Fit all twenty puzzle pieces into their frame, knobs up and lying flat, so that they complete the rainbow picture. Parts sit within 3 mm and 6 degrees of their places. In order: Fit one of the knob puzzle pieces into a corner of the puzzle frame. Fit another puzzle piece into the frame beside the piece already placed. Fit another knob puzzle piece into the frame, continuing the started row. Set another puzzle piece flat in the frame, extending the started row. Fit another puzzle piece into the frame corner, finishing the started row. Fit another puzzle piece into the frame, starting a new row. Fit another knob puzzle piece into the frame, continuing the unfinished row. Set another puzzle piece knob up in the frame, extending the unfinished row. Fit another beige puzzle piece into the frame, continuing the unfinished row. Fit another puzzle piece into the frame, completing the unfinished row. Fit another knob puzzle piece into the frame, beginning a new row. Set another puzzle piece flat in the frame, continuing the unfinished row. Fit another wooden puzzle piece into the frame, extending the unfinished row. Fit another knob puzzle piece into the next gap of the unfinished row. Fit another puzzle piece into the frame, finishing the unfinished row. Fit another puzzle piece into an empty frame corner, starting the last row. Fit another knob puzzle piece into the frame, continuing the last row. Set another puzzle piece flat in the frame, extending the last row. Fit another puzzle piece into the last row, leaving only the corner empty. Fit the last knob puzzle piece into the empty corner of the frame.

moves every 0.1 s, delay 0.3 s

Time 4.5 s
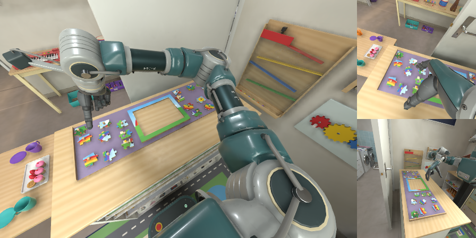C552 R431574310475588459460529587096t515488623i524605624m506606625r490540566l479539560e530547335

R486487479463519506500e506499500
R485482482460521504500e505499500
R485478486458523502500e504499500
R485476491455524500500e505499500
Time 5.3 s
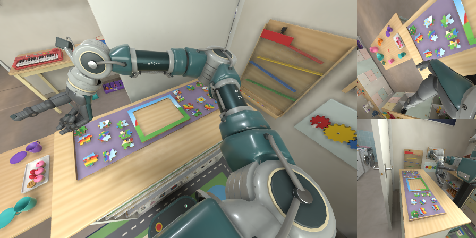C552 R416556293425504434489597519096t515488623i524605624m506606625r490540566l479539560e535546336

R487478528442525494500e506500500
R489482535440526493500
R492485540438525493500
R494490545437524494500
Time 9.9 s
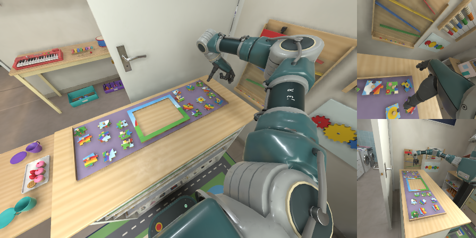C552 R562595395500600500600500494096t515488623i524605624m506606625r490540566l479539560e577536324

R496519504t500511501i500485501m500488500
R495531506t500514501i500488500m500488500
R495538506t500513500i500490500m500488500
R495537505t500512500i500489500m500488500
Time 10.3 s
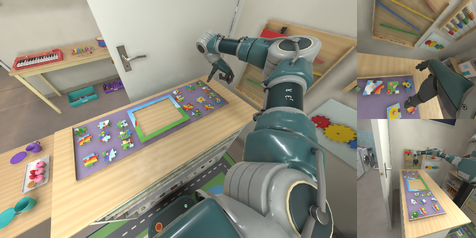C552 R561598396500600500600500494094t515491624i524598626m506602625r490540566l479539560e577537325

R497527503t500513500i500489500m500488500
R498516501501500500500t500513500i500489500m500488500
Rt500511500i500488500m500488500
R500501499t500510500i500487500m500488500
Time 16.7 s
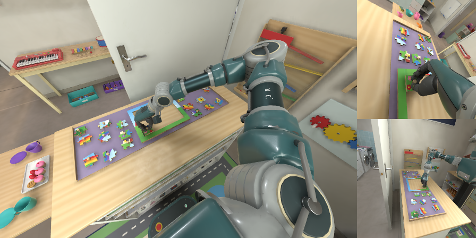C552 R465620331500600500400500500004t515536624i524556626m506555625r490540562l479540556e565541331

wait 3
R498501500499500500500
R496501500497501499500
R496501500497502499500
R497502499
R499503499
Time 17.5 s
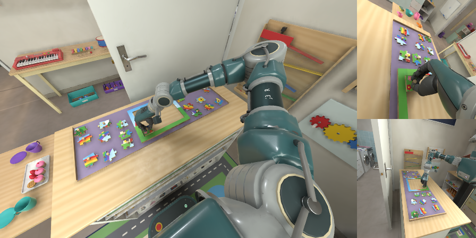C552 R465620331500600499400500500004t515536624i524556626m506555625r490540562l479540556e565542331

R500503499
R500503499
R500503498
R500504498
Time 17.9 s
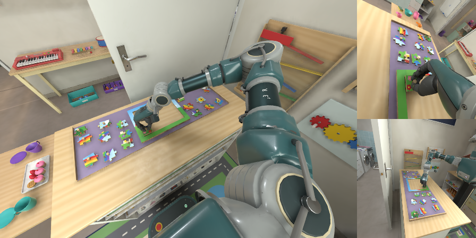C552 R464621331501600496400501502004t515536624i524556626m506555625r490540562l479540556e564542331

R500504498
R500504499
R500504499
R500503498
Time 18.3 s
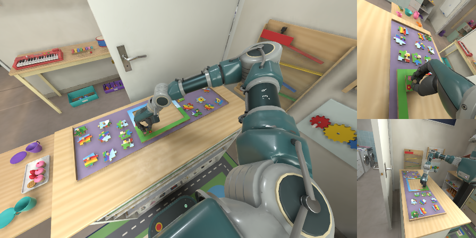C552 R464622331501600497400501502004t515536624i524556626m506555625r490540562l479540556e563543332

hold
hold
Rt501503499i499498499m500499500
Rt500501500i500499500m500499500
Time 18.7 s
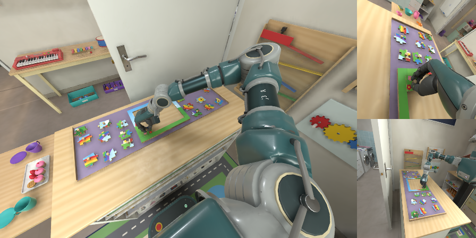C552 R464623331501600496400501502004t515537624i524555626m506555625r490540562l479540556e563543332

Rt500499500i500501500m500501500
Rt500498500i500502500m500502500
Rt500498500i500503500m500503500
Rt500497500i500503500m500503500
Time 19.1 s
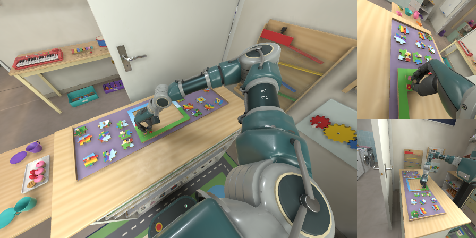C552 R464623331501600496400501502005t515536625i524556626m506555626r490540562l479540556e563543332

Rt500494500i500508500m500508500r500500502l500500501
Rt500495500i500506499m500506500l500500502
Rr500500502l500499502
Rr500500502l500499502
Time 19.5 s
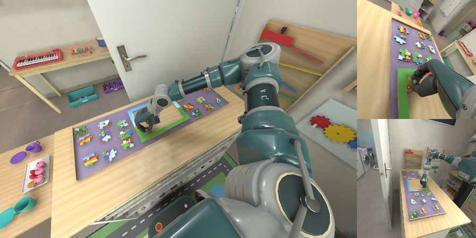C552 R464623331501600496400501502009t515534625i524559626m506558625r490540562l479540556e563543332

R500497498501500500500r500500502
R500489498503500501500r500500502l500500502
R497485498503501501500
R491488497502502500500
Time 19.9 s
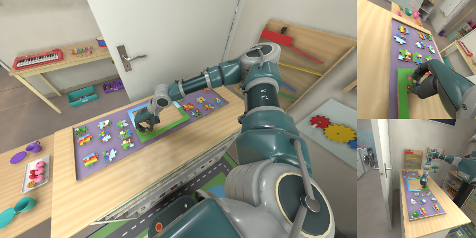C552 R464623331501600496400501502020t515529624i524565625m506564626r490540564l479539558e563543332

R483494497501505499500
R473499496500508499500e473492506
R464501494500511500500
R459501493501513500500
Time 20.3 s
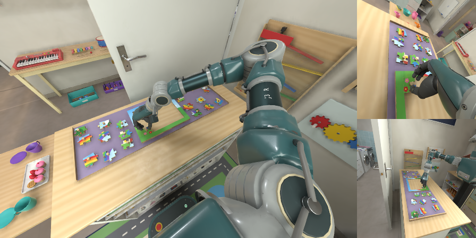C552 R462618331500600500400500503020t515529624i524565625m506564626r490540566l478539560e563541332

R460501493501513500500
R466500494501511500500
R475501495500508501500
R485504496500505501500
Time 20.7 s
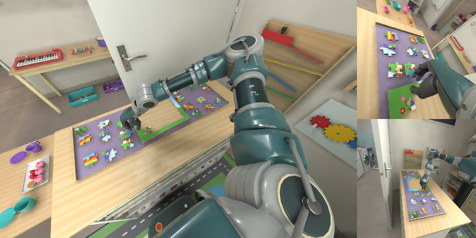C552 R446617329500600500402500521020t515529624i524565625m506564626r490540566l478539560e544539335

R493506498
R497504498
hold
hold
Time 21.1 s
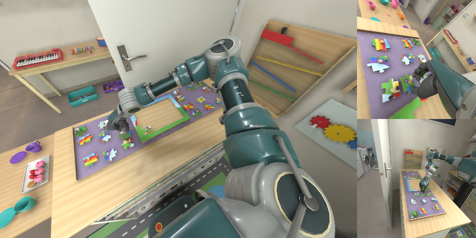C552 R436618327500600499405500531020t515529624i524565625m506564626r490540566l478539560e536542335

R500501499
hold
hold
hold
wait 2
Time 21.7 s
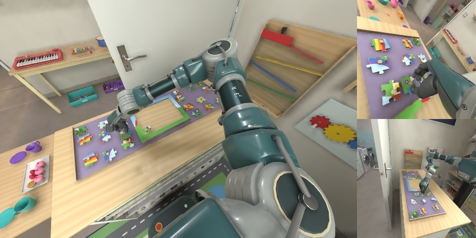C552 R436619327500600499405500531020t515529624i524565625m506564626r490540566l478539560e536542335

R500501499
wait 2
R500504498
R499508498
R499510498e496502500
R499511498t500503500i500498500m500497500
R499509498t500506500i500495500m500494500
R500507499
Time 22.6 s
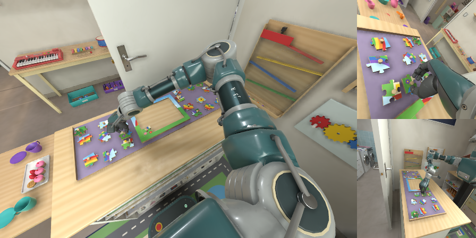C552 R436621327500600499405500531020t515529624i524565625m506564626r490540566l478539560e536543335

Rt500505500i499495500m500494500
Rt500505500i499495500m500494500
Rt500505500i500495500m500494500
Rt500501500m500497500
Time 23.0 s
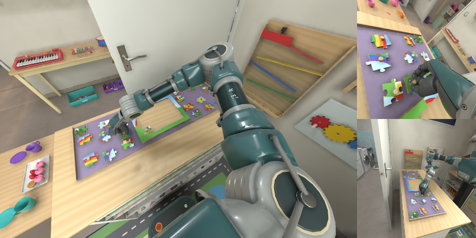C552 R436624327500600499405500531010t515534625i524560625m506559626r490540566l478539560e535545336

Rt501505498i500498499m500498498r500500499l501500499
Ri499499499r500500497l501500497
R500499498t501508498i499497499m500497499
R500493498i499496499r500500497
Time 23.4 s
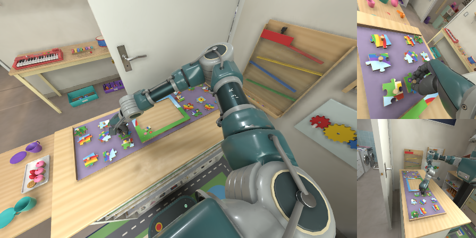C552 R436624327500600499405500531005t515536625i524557626m506554626r490540566l478539560e535545336

R501486499t500506499i499495499r500501498l500501498
R505483500
R512484502
R522490505500499499500
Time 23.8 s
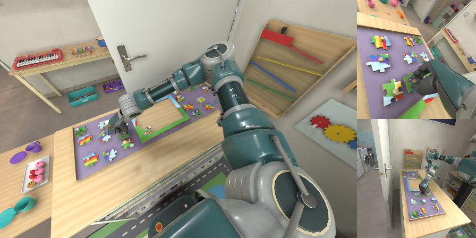C552 R436622327500600499405500531003t515537625i524558626m507554626r490540563l479539557e535544335

R532496507e531491497
R539500509500498500500
R543500510
R544500510500498500500
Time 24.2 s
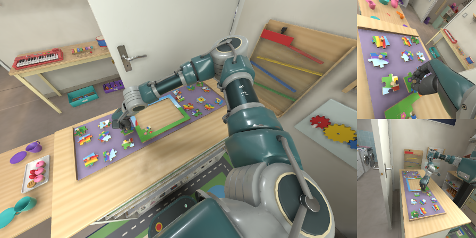C552 R443616329500600500405500530003t515537625i524557626m507553626r490541562l479540556e542540335

R542501510500498500500e543500488
R536501508500498500500e537499487
R528501506e528500489
R518505503500499499500
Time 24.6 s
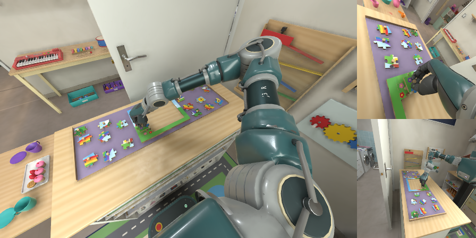C552 R464616335500600500404500527003t515537625i524557626m507553626r490541562l479540556e565540331

R509508501t501506498r500500499l500500499
R504510500
R501509500
R500506499500500500500
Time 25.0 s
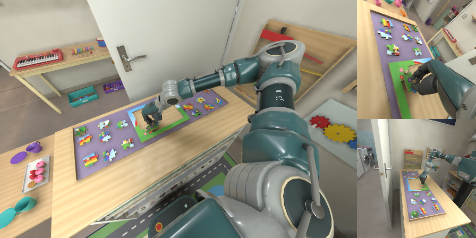C552 R473618337500600500403500526003t515537625i524557626m507553626r490541562l479540556e573540328

hold
hold
hold
hold
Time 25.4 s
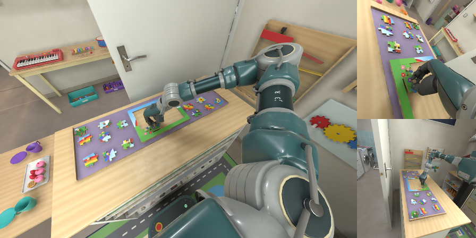C552 R473620338500600500403500526003t515537625i524557626m507553626r490541561l478540555e573542328

hold
R500501499499502499500
R502501499498506496500
R502502499498506495500
hold
R500502499
R500502499500501500500
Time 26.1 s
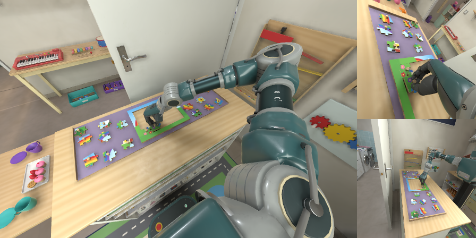C552 R474621338503600498405503530003t515537625i524557626m507553626r490541561l478540555e573542328

R500503498
R499503498500500500500
R499504498
R500504499
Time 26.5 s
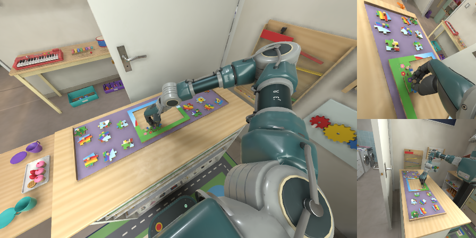C552 R474621338505600497406505532003t515537625i524557626m507553626r490541561l478540555e572541328

R500504499
R500504498500501500500
R500503498
Rt502506498
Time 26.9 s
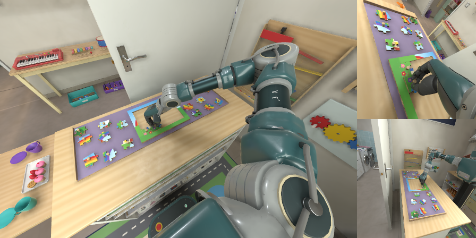C552 R474622338505600497406505532003t515537625i524557626m507553626r490541561l478540555e572542328

hold
hold
Rt501503499i499498499m500499499
Rt499500500i500499500m500500501
Rt500499500i500501500m500501500
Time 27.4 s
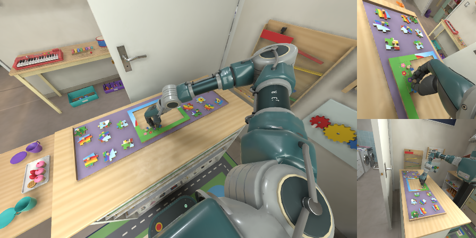C552 R474623338505600497406505533003t515537624i524557626m507554626r490541561l478540555e571543329

Rt500498500i500502500m500502500
Rt500498500i500503500m500503500
Rt500497500i500503500m500504500
Rt500493500i500507499m500511499r500500502l500500502
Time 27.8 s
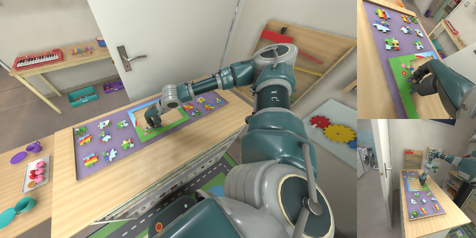C552 R474623338505600497406505533005t515536625i524558626m506554626r490541561l478540555e571543329

Rt500495500i500504499m500509499
Rm500506500r500499503
Rm500501500r500500502l500500502
R500496498501500501500r500500502
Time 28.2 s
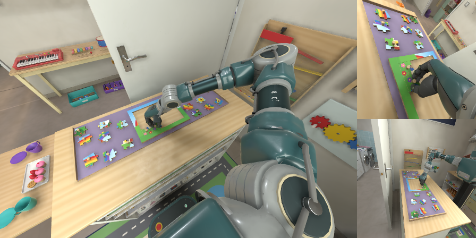C552 R474623338505600497406505533016t515531625i524563625m507562625r490541562l478540556e571543329

R500488498503500504500r500500502
R504485500503501504500l500500501
R509489503502503502500
R518495509501506501500l501499501
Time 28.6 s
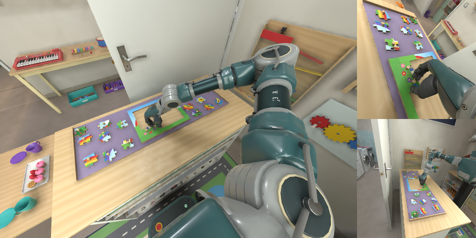C552 R474621338502600499406502533020t515529625i524565625m507565625r490540565l478540558e574542328

R529499514500509500500l501499501e529510484
R539500519500512500500
R545501522500514500500
R547500524500515500500
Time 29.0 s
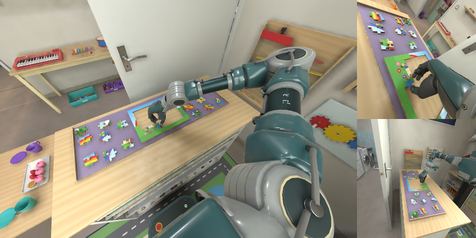C552 R480618341500600500408500539020t515529625i524565625m507565625r490540566l478540559e580543325

R547500524500515499500
R547501524500515499500
R546501524500515500500
R547501524500515500500
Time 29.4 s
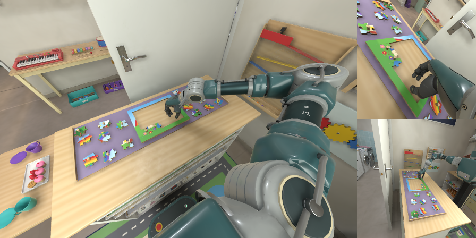C552 R500617352499600500419500558020t515529625i524565625m507565625r490540566l479539559e595548314

R547501524500515499500
R548501524500515499500
R548500525501515499500
R547500525501516500500
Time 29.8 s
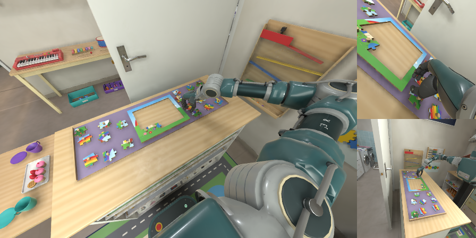C552 R521618363499600499434500575020t515529625i524565625m507565625r490540566l479539559e605553303

R547500524500516500500e507507487
R547501524500515499500e505508488
R548501525501515499500
R543500523501514499500
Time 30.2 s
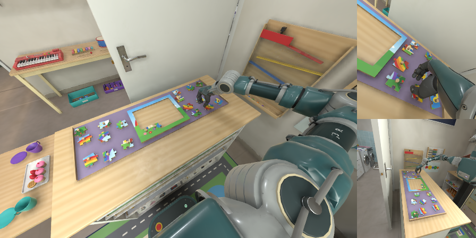C552 R542618374499600500453500588020t515529625i524565625m507565625r490540566l479539559e611555295

R535500517500511499500
R525501512500508500500
R515505507501505500500
R507505503501503499500
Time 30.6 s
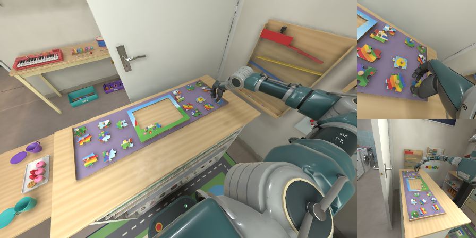C552 R564617385500600499475500597020t515529625i524565625m507565625r490540566l479539559e612557291

R502503500
hold
hold
hold
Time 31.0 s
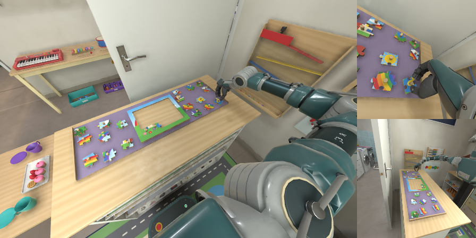C552 R568619388500600500480500598020t515529625i524565625m507565625r490540566l479539559e612557291

hold
R500504499
R500507500
R500510500
R500510499t500503500i500498500m500497500
R500508498t500506500i500496500m500495500
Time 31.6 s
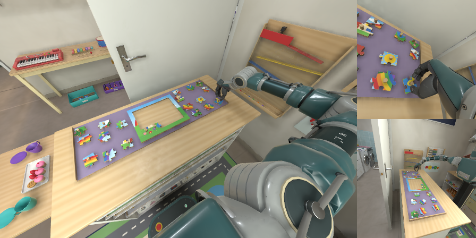C552 R568620388500600500480500598020t515529625i524565625m507565625r490540566l479539559e612556292

R500505498i500496500m500495500
R500503499t500505500i499495500m500495500
R499501499t500505500i499495500m500495500
Rt500505500i500495500m500495500
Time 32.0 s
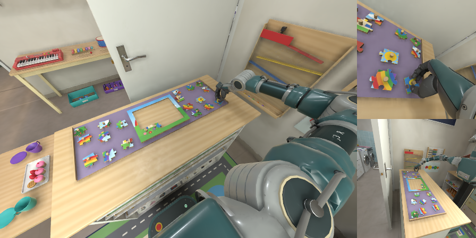C552 R568624388500600500480500598016t515532625i524563625m507562625r490540566l479539559e612556293

Ri500495500m500495500
Ri500499499m500499499
Rt501506498i499498499m500498499r500500499l500500499
R500499498r500500497l500500498
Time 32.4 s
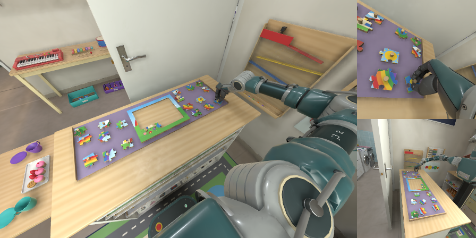C552 R568624388500600500480500598006t515537625i524558626m507557626r490540566l479539559e612556293

R500493499l500500497
R498485498i499497499m499498499r500500497
R493482495500501500500
R486483492500502500500r500501498l500501498
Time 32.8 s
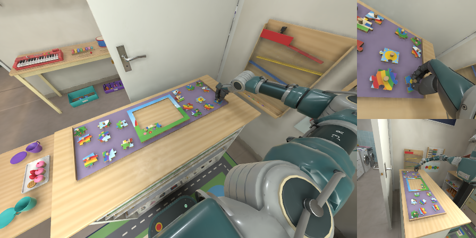C552 R569624388500600500480500598004t515538625i524558626m507556626r490540564l479539558e612556292

R474489486500503500500
R464495480500505500500
R457499476500507500500
R453500474500507500500
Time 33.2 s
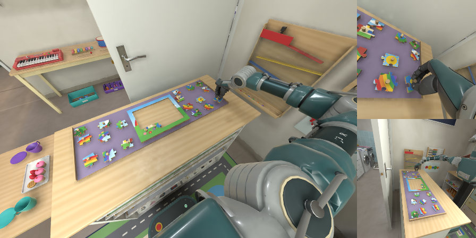C552 R564617386500600500482500598004t515538625i524558626m506556626r490540561l478540555e612556292

R451500473500507499500
R451500473499508499500
R451501474499508500500e479489529
R451501474500507500500
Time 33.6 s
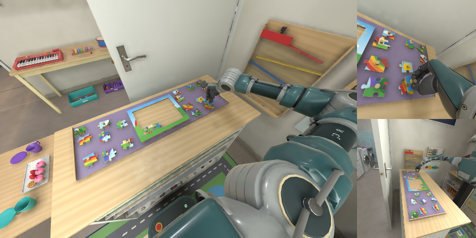C552 R545616376500600500491499600004t515538625i524558626m506556625r490541561l478540555e609554298

R451500473500507500500
R451500473500508500500e462484535
R452500473500508500500e453481536
R452499474500507499500e451484533
